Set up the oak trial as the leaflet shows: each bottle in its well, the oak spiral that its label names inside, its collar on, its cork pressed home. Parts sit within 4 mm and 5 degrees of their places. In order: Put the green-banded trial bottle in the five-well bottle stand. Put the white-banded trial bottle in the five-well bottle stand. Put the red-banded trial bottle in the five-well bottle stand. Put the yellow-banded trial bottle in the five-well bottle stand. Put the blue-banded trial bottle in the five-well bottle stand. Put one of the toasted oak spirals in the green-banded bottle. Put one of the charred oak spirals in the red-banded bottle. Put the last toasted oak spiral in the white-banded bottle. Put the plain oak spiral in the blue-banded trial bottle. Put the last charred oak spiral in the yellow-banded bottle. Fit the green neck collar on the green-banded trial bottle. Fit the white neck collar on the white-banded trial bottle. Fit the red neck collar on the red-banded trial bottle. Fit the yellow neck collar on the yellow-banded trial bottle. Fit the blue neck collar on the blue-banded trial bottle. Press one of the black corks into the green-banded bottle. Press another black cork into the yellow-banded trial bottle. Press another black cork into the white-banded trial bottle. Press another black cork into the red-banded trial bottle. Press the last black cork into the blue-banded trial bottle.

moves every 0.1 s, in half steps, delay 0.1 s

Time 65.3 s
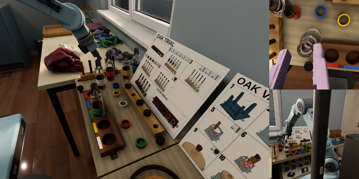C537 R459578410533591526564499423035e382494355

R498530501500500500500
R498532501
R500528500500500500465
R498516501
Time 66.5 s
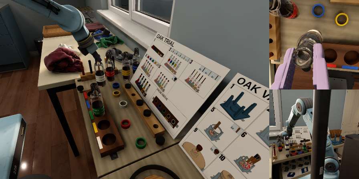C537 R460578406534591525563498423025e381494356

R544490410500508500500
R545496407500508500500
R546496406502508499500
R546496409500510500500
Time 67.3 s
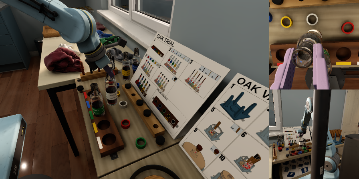C537 R479575367536591521553499415025e389490341

R510496403500510500500
R501496397500510500500
R494496399500508500500
R495496396500508500500
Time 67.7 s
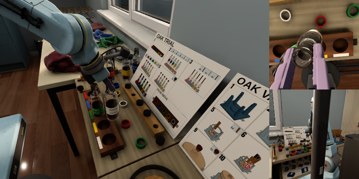C537 R481575345537591519548499412025e390489332

R494498401500508500500
R495510427500508500500
R496518459
R500514483
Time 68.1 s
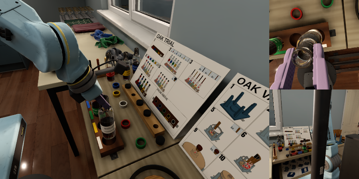C537 R480576327539591517543499410025e390487325

hold
R498500501
hold
R500498500
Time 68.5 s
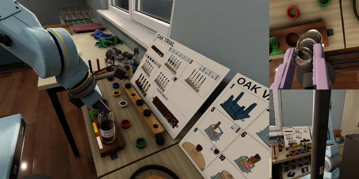C537 R480577326539591517542499409025e391487325

R500492500
R499488498
R499488498
R500488500
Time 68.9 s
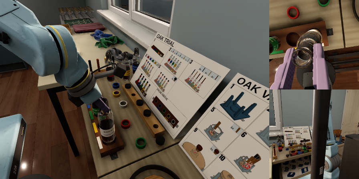C537 R480576325539591517542499409025e390487325

R500488500
R497488500
R499496498
R500506500
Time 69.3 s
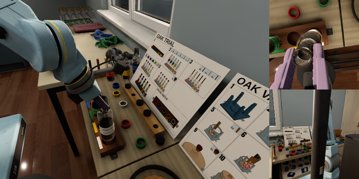C537 R479573325539591517543499410025e389487324

R500510500
R500510500
R500510500
R500512500
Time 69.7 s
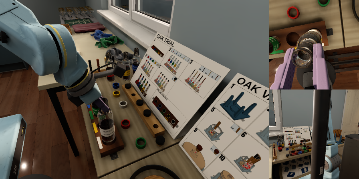C537 R480576325539591517542499409025e390487324

R498510501
R500510500
R500510500
R500510500
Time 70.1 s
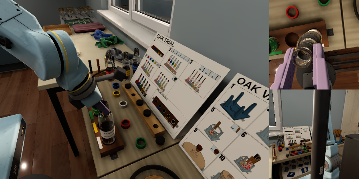C537 R480578325539591517542499409025e391487325

R499510498
R499508498
hold
hold
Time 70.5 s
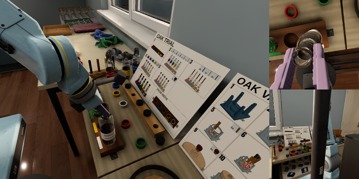C537 R479580325539591517542499409025e393488325

R500502500500500500510
hold
hold
hold
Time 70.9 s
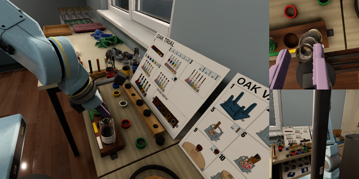C537 R480581325539591517542499409035e393488325

hold
hold
R501474502
R501452509
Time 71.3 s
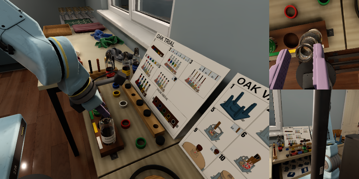C537 R479580325538591517542499409035e393488325

R496456542502496499500
R492478579502494499500
R491490602500494497500
R489496606500492497500
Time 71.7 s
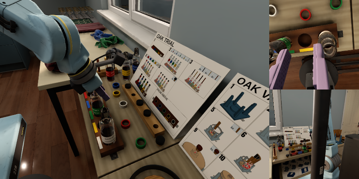C537 R478572340539590519545499411035e387487327

R489500606502492499500
R489502603502492499500
R489502603500492497500
R489502606500492497500
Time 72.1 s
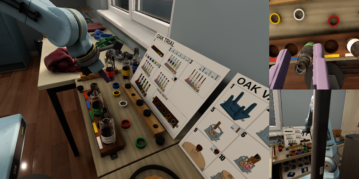C537 R476573360539590522550499414035e386487333

R486502605502494499500
R489502603502494499500
R489500603502492499500
R489500603502492499500
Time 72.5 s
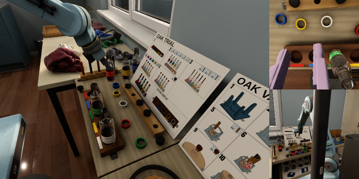C537 R474573385539589525555499417035e385491346

R488502604502492496500
R489502603502492496500
R488500604502492499500
R489502606502492499500e504528551
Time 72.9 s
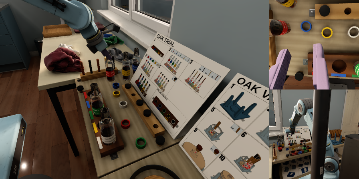C537 R471573405539588527559499419035e385495354

R488502604502492499500e506530550
R490502597502494499500
R491512577502494499500
R495522548e496526540
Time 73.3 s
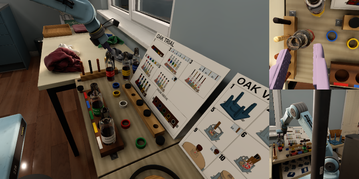C537 R469574427538588530563499423035e386502366

R499516523502498499500e493516525
hold
hold
hold
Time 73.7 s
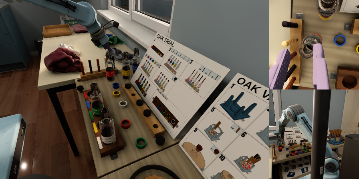C537 R469577432538587531564499423035e385506372

R497512500
R496522498500500497500
R497530500
R498532501
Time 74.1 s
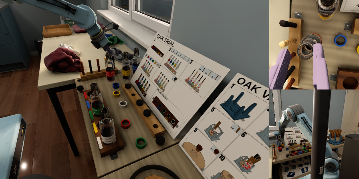C537 R468580432539587531564499423035e385506372

R500530500
R500526500500500500464
R498516501
hold
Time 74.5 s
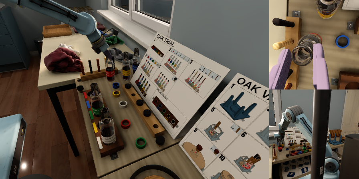C537 R468586432539587531564499423029e386507374

R498500501
hold
hold
R499476498
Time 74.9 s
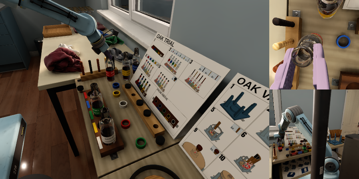C537 R468586432539587531564499423025e386508374

R497454492
R486446466500506500500e466474480
R475456437500512500500e449466470
R468474420500514500500e446464465
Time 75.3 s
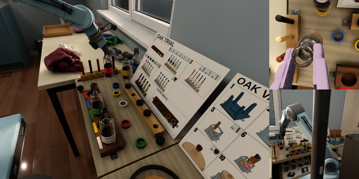C537 R465577425540587529561498421025e380502369

R467488408500516500500e443466464
R465494405500518500500e439474469
R462494404500518500500e439476469
R462494404500518500500e442478470
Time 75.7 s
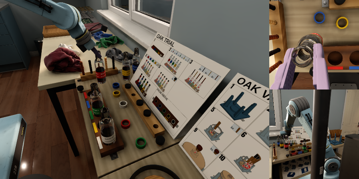C537 R458575407543587525552498415025e370497364

R467498411500516500500e449484473
R473508431500512500500e464492484
R483518456500508500500
R492514479
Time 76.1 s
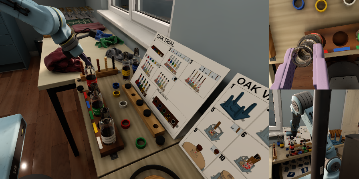C537 R452575391546586521544499410025e360493358

R497504492
hold
hold
R501502502
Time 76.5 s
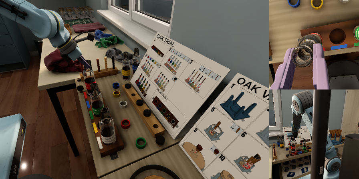C537 R451577389546586520543498410025e359493357

R501506502
R500510500
R499514498
R500518500
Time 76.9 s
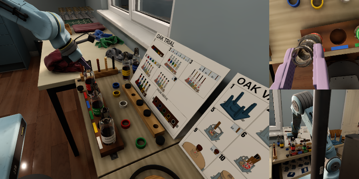C537 R451579389546586520543498410025e360493358

R500520500
R499522498
R499520498
R500512500
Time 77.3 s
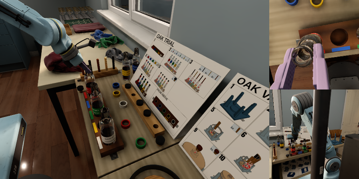C537 R451583389546586520543499410025e362494358

hold
hold
R500502500500500500510
hold
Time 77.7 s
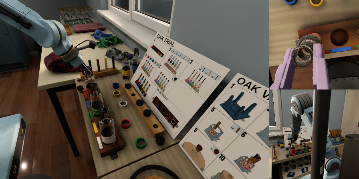C537 R451584389546586520543499410027e363494359

hold
hold
hold
hold
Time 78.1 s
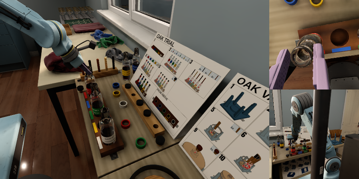C537 R451584389546586520543499410035e363494359

R502472499
R507450503
R528456529500490500500
R554476560498480501500
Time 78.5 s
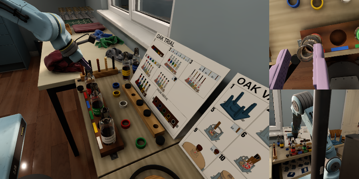C537 R454577392545586522546499411035e362494359

R569488576498476501500
R569494581500474500500
R572496584502474499500
R570496582502474499500
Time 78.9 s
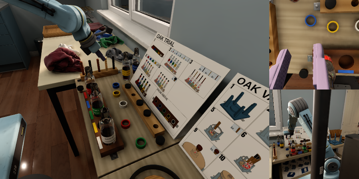C537 R467575406541587528559498419035e373498365

R572496584500474500500
R572496581500474500500
R569496581500474500500
R567498578502474499500
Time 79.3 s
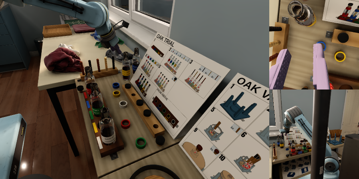C537 R482574424534587535573498432035e389509374

R552510559503480500500
R531520537501488502500
R514516520502494499500
hold
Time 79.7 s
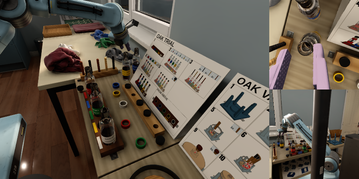C537 R492577436529587539581499442035e404520379

hold
R497510500500498500500
R496522501
R496528501
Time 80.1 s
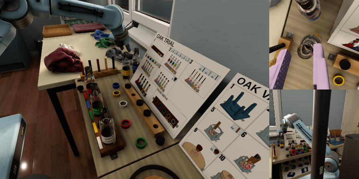C537 R491579436529587540582499443035e404521380

R497530500
R498530501
R498526501501500502464
R498514501
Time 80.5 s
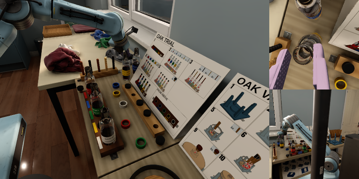C537 R491586436529587540582499443035e405523381

hold
R498500501
hold
hold
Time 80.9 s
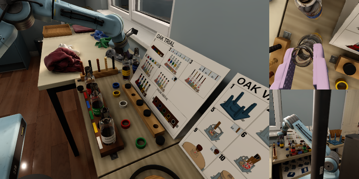C537 R491586436529587540582499443026e405523381

hold
hold
R500476500
R500448497
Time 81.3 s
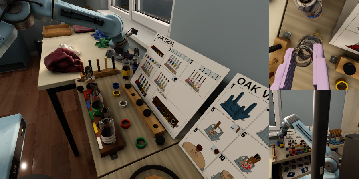C537 R491586436529587540582499443025e404523381

R501426480
R499424457
R496448429
R495480410
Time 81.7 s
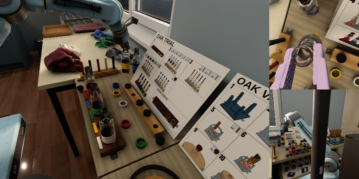C537 R490571430529587540582499443025e403517376

R497500402
R496502400
R494502399
R496502397
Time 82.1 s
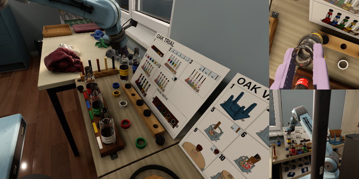C537 R489571408529587540582499443025e400506365

R496502400
R494502399
R496504400
R496504400
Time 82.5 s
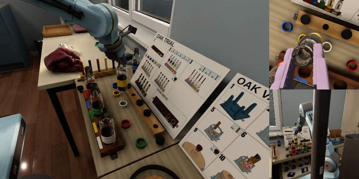C537 R489572386529587540582499443025e399498353

R492502398
R484502401
R477504401
R469504404
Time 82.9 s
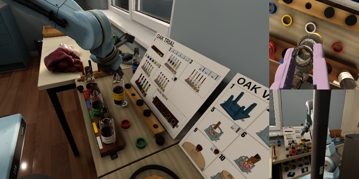C537 R485573361528587540582500443025e397492339

R457502411
R450504418
R456512445
R471522469
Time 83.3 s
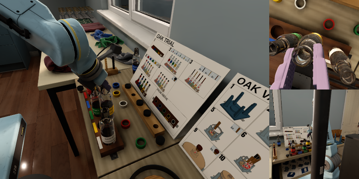C537 R477574345529587540582500443025e392488330

R485516489
hold
R500498500
hold
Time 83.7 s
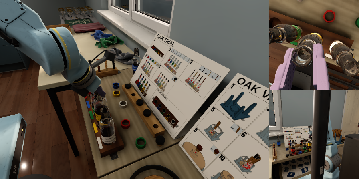C537 R474577343528587540582500443025e391488328

hold
R502502499
R502506499499500498500
R502510499
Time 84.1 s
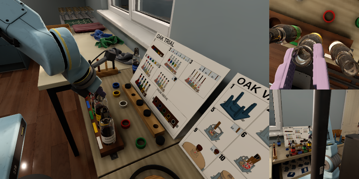C537 R474577343529587540582499443025e391488328

R499514498
R499520498
R500520500
R503524500
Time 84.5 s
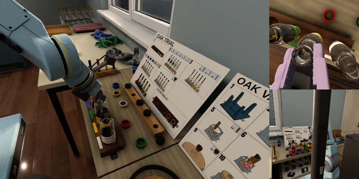C537 R474581343529587540582500443025e392488329

R502520499
R500512497
R499504498
hold
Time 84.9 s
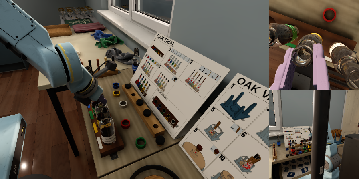C537 R474584343528587540582500443025e395489330

hold
R502500499500500500510
hold
hold
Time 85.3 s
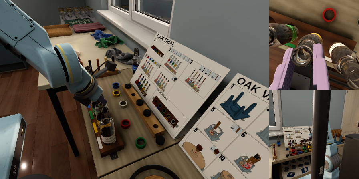C537 R474584343529587540582500443031e395489330

hold
hold
hold
R504474502
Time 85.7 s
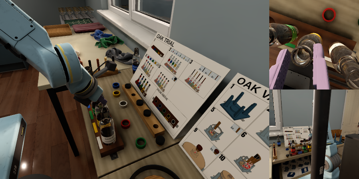C537 R474584343529587540582499443035e395489330

R508450511
R515456546502500499500
R526476582
R532490600503500498500
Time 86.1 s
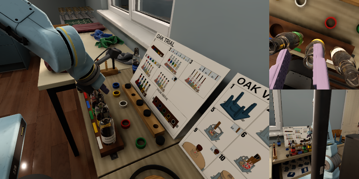C537 R477576349529586541582500443035e392488330

R531496606505500497500
R531498606505500497500
R532498607
R529498604505500497500
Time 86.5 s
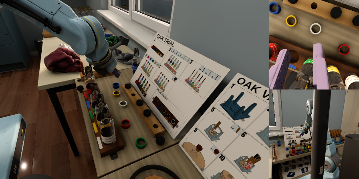C537 R484575372531585543582499443035e396492340

R531498606505500497500e517532562
R531498606505500497500
R531498606504500495500
R532498605504500495500
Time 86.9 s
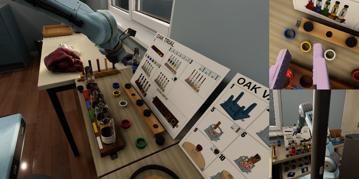C537 R490575395532583545582499443035e400499353

R532498605505500497500
R532498605505500497500
R531498603505500497500
R532498605505500497500
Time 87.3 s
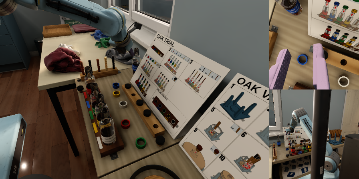C537 R497575418534581548582499443035e404509366

R534498603505500497500
R533498602505500497500
R531498596505500497500
R523508574
